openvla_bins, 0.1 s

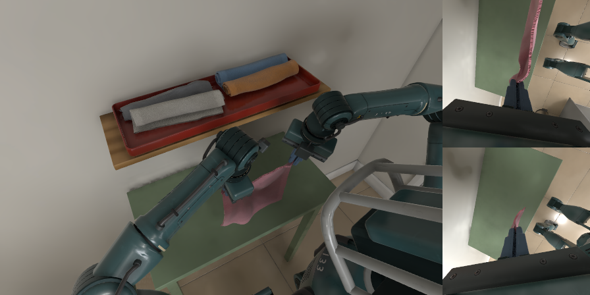R 197 32 695, -12 51 85, 87 47 -16, 3. L 16 103 637, -5 49 87, 43 80 -42, 4. Base. Camera 836, -1 -67 -75

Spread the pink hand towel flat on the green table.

128 128 128 128 128 128 8 128 128 128 128 128 128 9 128 128 128
